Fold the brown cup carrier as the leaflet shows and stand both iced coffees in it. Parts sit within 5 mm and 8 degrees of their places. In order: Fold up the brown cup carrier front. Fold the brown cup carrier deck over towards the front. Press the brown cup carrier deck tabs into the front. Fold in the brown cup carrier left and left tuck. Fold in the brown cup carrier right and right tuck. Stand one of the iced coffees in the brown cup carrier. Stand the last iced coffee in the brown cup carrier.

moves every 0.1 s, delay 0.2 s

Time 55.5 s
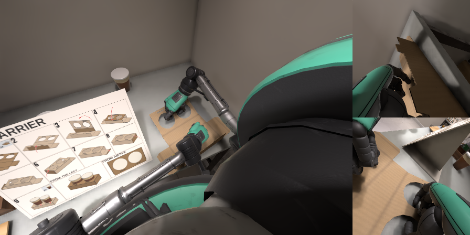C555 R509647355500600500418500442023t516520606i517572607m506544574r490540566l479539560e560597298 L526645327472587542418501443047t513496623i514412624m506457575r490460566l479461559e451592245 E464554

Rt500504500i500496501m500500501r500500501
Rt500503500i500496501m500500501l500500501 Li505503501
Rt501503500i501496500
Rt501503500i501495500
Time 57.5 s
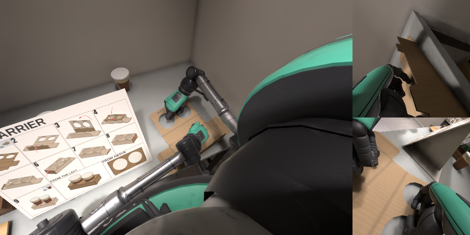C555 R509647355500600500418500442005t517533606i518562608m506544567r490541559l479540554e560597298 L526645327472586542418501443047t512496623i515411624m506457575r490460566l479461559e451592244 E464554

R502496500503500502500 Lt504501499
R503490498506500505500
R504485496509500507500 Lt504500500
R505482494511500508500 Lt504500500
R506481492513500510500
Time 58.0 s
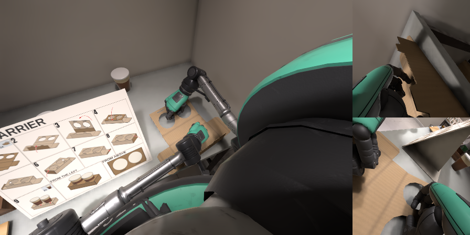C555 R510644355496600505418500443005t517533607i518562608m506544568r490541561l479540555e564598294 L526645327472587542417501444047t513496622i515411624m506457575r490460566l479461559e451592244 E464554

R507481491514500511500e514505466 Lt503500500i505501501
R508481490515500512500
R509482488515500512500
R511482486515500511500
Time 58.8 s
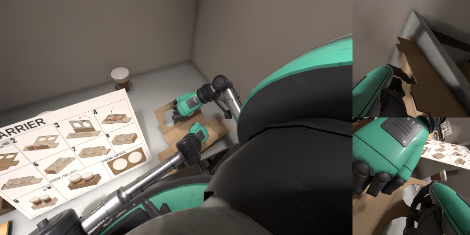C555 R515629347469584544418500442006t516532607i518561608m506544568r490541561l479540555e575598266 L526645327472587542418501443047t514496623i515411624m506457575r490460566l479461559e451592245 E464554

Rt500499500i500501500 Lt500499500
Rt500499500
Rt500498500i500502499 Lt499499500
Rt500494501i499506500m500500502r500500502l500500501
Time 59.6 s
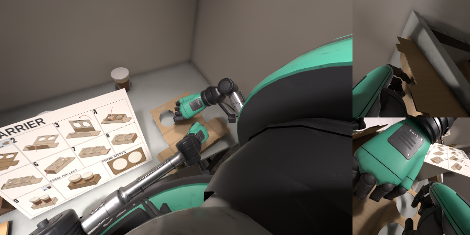C555 R516628346469584545418500442016t516525608i517568608m506543570r490541562l478540556e578597266 L526644327472587542418501443046t512495623i515411624m506457575r490460566l479461559e451592245 E464554

R500499502499501500500t500499499i500501500l500500502
R499492506496505498500t499493503i499506504r500499501l500500501 Li504501501
R499483510492510495500t498489511i498512512r500499501 Lt500501501
R499478513489513494500t499487515i499513515r500499501
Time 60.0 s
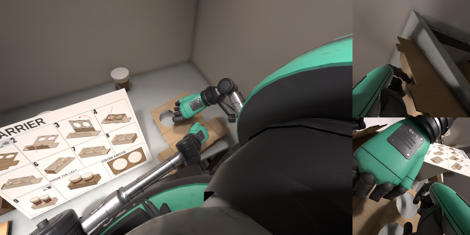C555 R516628346469584544418500443025t516519607i517575607m506543574r490541565l479539559e577597267 L526645327472587542418501443046t512495623i515411624m506457575r490460566l479461559e451592244 E464554

R499479515489514494500 L497509499t501501500
R501484516489515495500 L496503499
R504488517490516496500i500500501 L496495499t501502501i505498502
R506490517490517497500t500499501 L494487497496496500500t501503502i505499502
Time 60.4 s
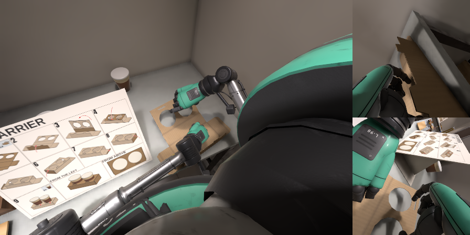C555 R516620351484592536409500459047t515505622i515589623m506543574r490540566l479539559e575598276 L526644326472587542418501443047t512495624i515410624m506457575r490460566l479461559e450592244 E464554

R507492517491516498500 L492482494495492495500t502502501
R507493517491516498500 L488485491494488492500i497500500
R507494516491516497500 L487492490494486491500i496500499e492505489
R504496511494511498500 L491497493496490494500i496500499e495503492
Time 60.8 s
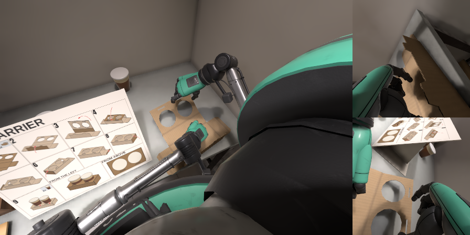C555 R518616357494597525402499481047t515504623i515589624m506543574r490540566l479539559e572598282 L523639324473590535422501437051t514498625i520408626m506457575r490460566l479461559e448593242 E464554

L496499497
hold
R501500499
hold
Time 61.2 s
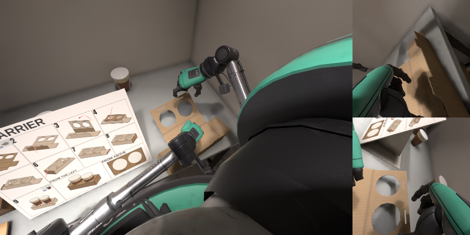C555 R520615361499598519400500494048t515504623i515589624m506543574r490540566l479539559e571598285 L520638322476593528430503429051t515498625i515408625m506457575r490460566l479461559e447594240 E464554

R501499503499503500500 L498499498499497498500
R503497510496509499500 L492498494496492494500
R506497516493514498500e491500513 L488498490494487491500
R506498518491517498500 L486497489494485489500
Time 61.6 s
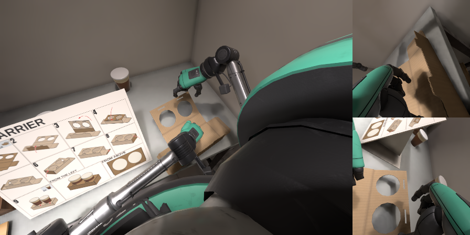C555 R520615361499598518400500495048t515504623i515589624m506543574r490540566l479539559e571598285 L519638321476593527431503428051t515498625i515408625m506457575r490460566l479461559e447594240 E464554

R503502518492518498500 L486497489494485489500
R500507518493518499500 L485497489494485489500
R497512519494518500500 L486498489494485490500
R495516519495518500500 L486498489494485490500
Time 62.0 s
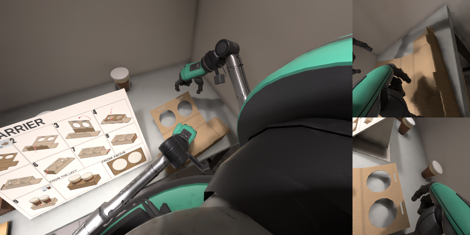C555 R523614367504600507402503517048t515504623i515589624m506543574r490540566l479539559e568597291 L515637317486598515446505416051t515498625i515408625m506457575r490460566l479461559e445597233 E464554

R495515516496515500500 L487498489494485490500
R497509509 L486499489494485490500
L488500490495485490500
L490501490496484490500
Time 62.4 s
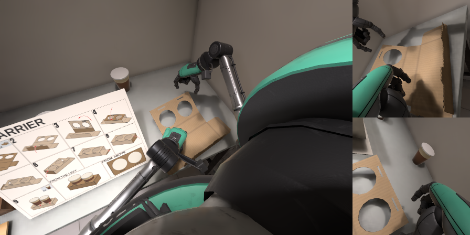C555 R521621374504600497409505542048t515504623i515589624m506543574r490540566l479539559e563598294 L509636311500600504469504405051t515498625i515408625m506457575r490460566l479461559e443600223 E464554

L492501491497484490500
L493503492498484490500
L495504493499483490500
L496506494500483491500
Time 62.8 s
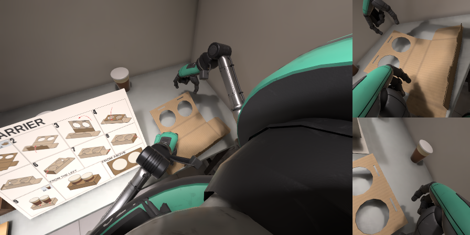C555 R521621375504600497409505542048t515504623i515589624m506543574r490540566l479539559e563598293 L505637307515599500491501400051t515498625i515408625m506457575r490460566l479461559e445601214 E464554

L497505495501483491500e509502480
L498506495501483491500e510502480
L498506495501483491500e512501480
L498507494501483492500e515501479
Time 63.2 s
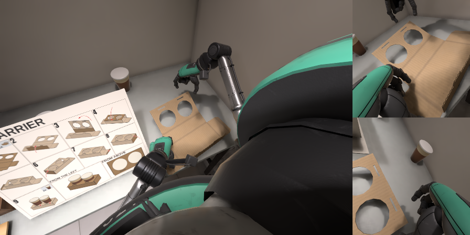C555 R521621375504600497409505542048t515504623i515589624m506543574r490540566l479539559e563598293 L504639305527596505515501401051t515498625i515408625m506457575r490460566l479461559e449603206 E464554

L499506494501483492500e515500480
L499506494501482491500
L499507495501485492500t500498499i500502499
L499509497t500499500i500503500m500500499
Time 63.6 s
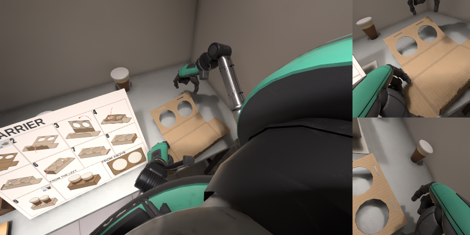C555 R521621375504600497409505542048t515504623i515589624m506543574r490540566l479539559e563598293 L504641303537592514538499408051t515498625i515408625m506457575r490460566l479461559e455603197 E464554

L500509500t500493500i500509500m500500498r500500499l500500499
L500508501t500499499i500500499m500499500r499500500l501500500
L500507500t499500499m500500501l500500501
Lm500500501r500500501l500500501
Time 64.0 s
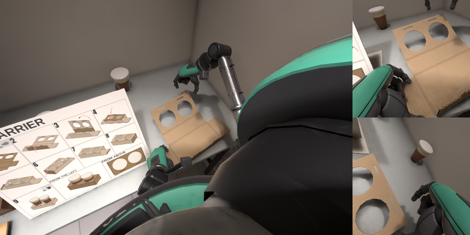C555 R521621375504600498409505542048t515504623i515589624m506543574r490540566l479539559e563598294 L504644303540590519547497412044t515494625i515413625m506457573r490460565l479461559e457602195 E464554

Lt501501500i499497500
Lt501502500i499496500
Lt501502499
R500502500 Lt499501499i499496500
R504514496 L501508499t499500500i499496500
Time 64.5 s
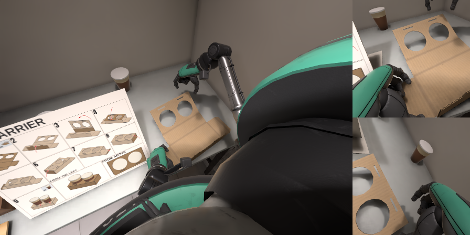C555 R521621375504600498409505542048t515504623i515589624m506543574r490540566l479539559e563598294 L504644303540590520547498412046t516496624i516413624m506457575r490460566l479461560e457602195 E464554

R509528492 L500510499i499495500
R512531490 L500511499
R512522492
R511509492 Li498494500
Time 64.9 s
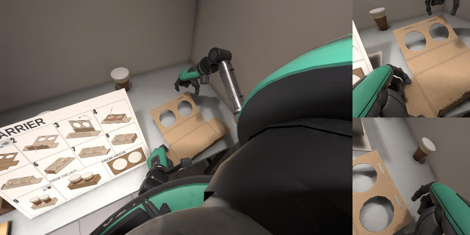C555 R524628373505600497409505542048t515504623i515589624m506543574r490540566l479539559e565599289 L504644303540589520547499412046t516496623i516412624m506457575r490460566l479461560e457602195 E464554

R510498490e503502488
R510488487
R512482484 L501511499i498493500
R514482482m500500501
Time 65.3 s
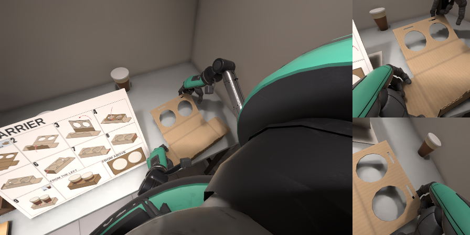C555 R528630368504600498409505542048t515504623i515590624m506543574r490540566l479539559e566600283 L504644303540589520547499412047t516496623i516413624m506457575r490460566l479461560e457602195 E464554

R515486481i501498501 Li498492500
R516490479
R517494478499500500500i501497501 Li497492500
R516498478502500502500i501496501e512497472 Lt498500499
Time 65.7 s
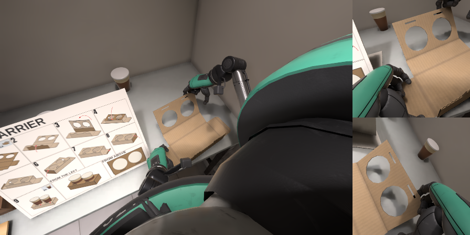C555 R533623361504600499409505542049t515504623i514592624m506543575r490540566l479539559e570599277 L504644303540589520547499412046t515496623i515412624m506457575r490460566l479461560e457602195 E464554

R515502480505500504500i501495501m499500500e516494466 Li497491499
R514505481508500506500i501495501e519491460 Lt498500499
R513508483510500508500e517488457 Li498491499
R512510484511499509500e513486454 Lt497499500i498491499
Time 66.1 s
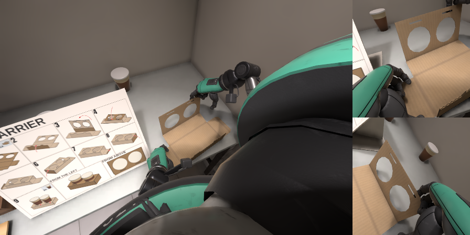C555 R539621353501600504409499542048t515504623i515590624m506543574r490540566l479539559e576597264 L504644303540589521547500412047t515496623i515412624m506457575r490460566l479461560e457602195 E464554

R512511484513500510500i501497500e509483454 Lt497500500
R511512485514500511500e506481455 Li498491499
R511514485514500511500e503481460
R511515486514500511500m501501500e500483466
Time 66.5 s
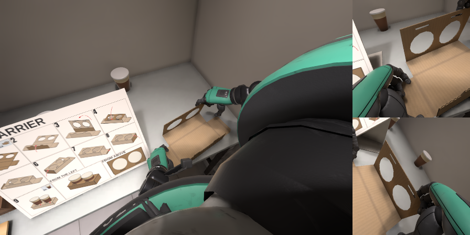C555 R543624346488597522411480540048t515504623i515589624m505543574r490540566l479539559e580591245 L504644303540589521547500412046t514495622i515411624m506457575r490460566l479461560e457602195 E464554

R510517488513501510500i501497500e498486472 Lt498500501
R507512493509501507500e498492484 Li499491499
hold
Rm500500501 Lt498501500
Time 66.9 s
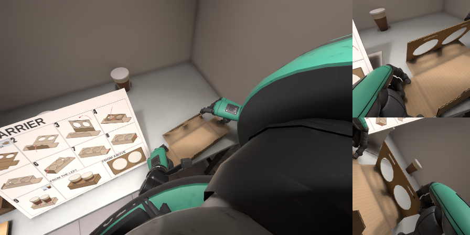C555 R547629341475588540415460534048t515504623i515589624m506544574r490540566l479539559e579585234 L504644303540589521547499412046t514495623i515411624m506457575r490460566l479461560e457602195 E464554

Ri500498500
R500502502 Lt498502500
R502503499502500500500i500499500e500497496
R507504492505502502500e499491487 L499511500
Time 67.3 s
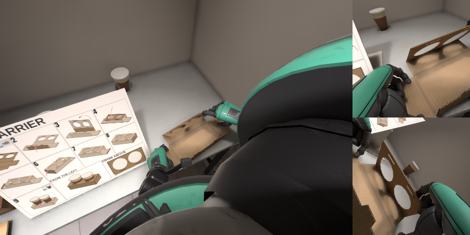C555 R547629340474587542416458534047t515504623i515588624m506544574r490540566l479539559e579585234 L504644303540589520547499412046t515495623i515411624m506457575r490460566l479461560e457602195 E464554

R512506486506503502500e500485480 Li498490499
R515507484505503499500e504482480
R516508485501503496500e512480486 Lt498502500
R516510487495502494500e520480494
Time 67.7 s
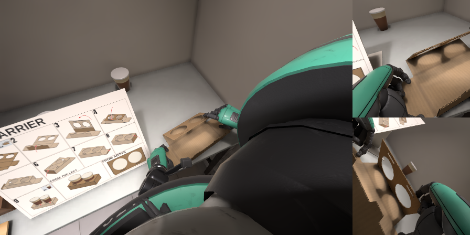C555 R551630336473584548417455533048t515504623i515589624m506544575r490540566l479539559e579580228 L504644303540589520547499412046t515495623i515411624m506457575r490460566l479461560e457602195 E464554

R513511490490500493500
R508510494489500493500 L500510500
R504509497490500493500 Lt498503500
R502508498491500493500
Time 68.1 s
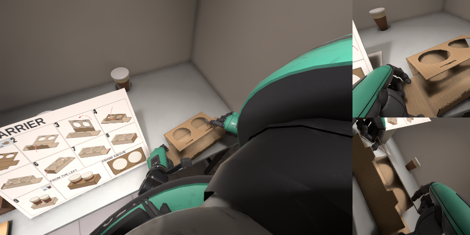C555 R556633331480588544415463536048t515504623i515589624m506544575r490540566l479539559e585574226 L504644303540589520547499412046t515495623i515411624m506457575r490460566l479461560e457602195 E464554

R502508498490499493500
R501507500490500494500
R500506501491500493500 Li498492499
R499505502491500493500 Li498493499
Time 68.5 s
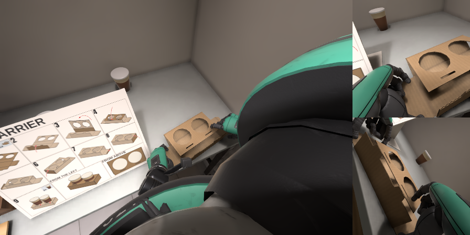C555 R558637329490595530411478541048t515504623i515589624m506544575r490540566l479539559e594571231 L504644303540589520547499412047t514495623i515409624m506457575r490460566l479461560e457602195 E464554

R499504501492500494500
R500503501
hold
Li498494499
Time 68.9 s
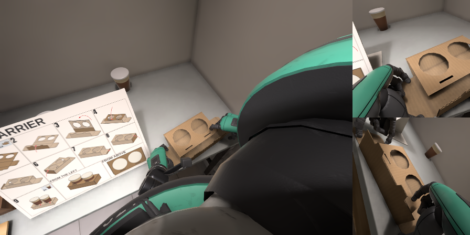C555 R558639329498598519410490543048t515504623i515589624m506544575r490540566l479539559e597571235 L504644303540589520547499412047t514495623i515409624m506457575r490460566l479461560e457602195 E464554

Li498494500
R500499502i500500499 Lt498503500
R500490501498499499500
R499478501497499498500e504496502 Li498494499
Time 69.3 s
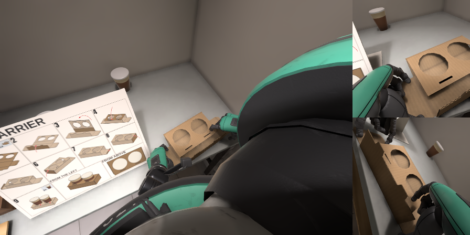C555 R558639329498598519410490543048t515504623i515589624m506544575r490540566l479539559e597571235 L504644303540589520547499412047t514496623i515410624m506457575r490460566l479461560e457602195 E464554

R496469505496499497500e500503504
R494467509496499497500i500500501e497510508 Lt499503500
R495477508497500498500e498509508 Li499495499
R498490504e499504505 Li498495499
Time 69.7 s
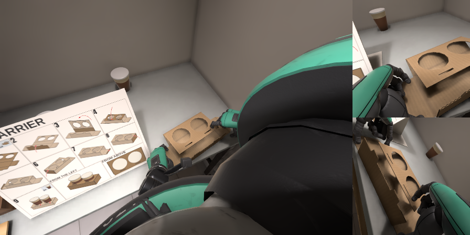C555 R557630330501599515410494543048t515504623i515589623m506544575r490540566l479539559e598572236 L504644303540589520547499412048t514496624i515410624m506457575r490460566l479461560e457602195 E464554

R500499502e499502502 Lt499503500
Ri500499500
Li498495500
Re493506499
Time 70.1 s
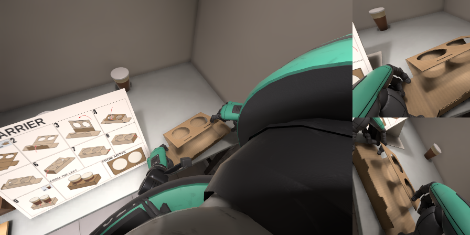C555 R556625331502599513410496543048t515504623i515590624m506544575r490540566l479539559e597573237 L504644303540589520547499412048t515496624i515410624m506457575r490460566l479461560e457602195 E464554

R500500502e478520496 Lt499503500i498496500
Re464530495
R499500502e457533497
R499500502e455531500
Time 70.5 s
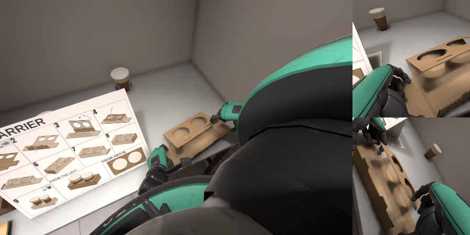C555 R557625331502599513410496543048t515504623i515589624m506544575r490540566l479539559e590579236 L504644303540589520547499412048t515496624i515410624m506457575r490460566l479461560e457602195 E464554

Re454528504
R500500502500499499500e453525507
R500499502e459520509
Re476512507
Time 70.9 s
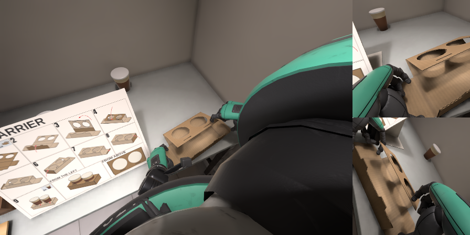C555 R556626331501599513410496543048t515504623i515589624m506544575r490540566l479539559e571591237 L504644303540589520547499412048t515496624i515410624m506457575r490460566l479461560e457602195 E464554

hold
hold
Li498496500
Lt499502500
